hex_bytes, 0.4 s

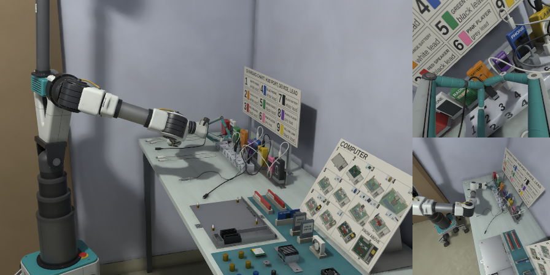R 145 709 2206, 95 24 19, -15 91 -38, 2, tips 0 -1 167, 10 6 168, -8 5 166. Base. Camera 796, 0 31 95, 100 -1 0

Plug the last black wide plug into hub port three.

7D183084D800800800FFF800800800800800800800800800800800800
